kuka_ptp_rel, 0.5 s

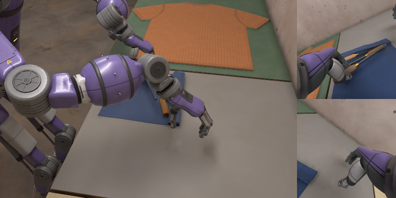R joints 86 37 -65 78 43 -63 41, 655 -198 902, 0 0 -100, 100 -1 0, 66, tips 15 6 125, 21 87 125, 4 87 125, -12 87 121. L joints 76 37 -73 123 24 -96 93, 469 81 897, 4 -11 -99, -95 -31 0, 18, tips 16 -29 124, 21 -62 126, 4 -61 125, -13 -59 122. Torso joints 447. Base. Camera 652 -844 1508, -13 77 -62, 98 18 1

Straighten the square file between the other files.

R: GRIP(65.8)
L: PTP_REL {A1 2.88, A2 4.29, A3 0.89, A4 -7.62, A5 9.30, A6 20.33, A7 -21.75}
L: GRIP(2.4)
L: SET_thumb({thumb_x -0.3, thumb_y 3.4, thumb_z 1.1})
L: SET_index({index_x 0.5, index_y -1.7, index_z 1.1})
L: SET_middle({middle_x -0.4, middle_y -1.1, middle_z 0.3})
L: SET_ring({ring_x 0.6, ring_y -1.1, ring_z 0.1})
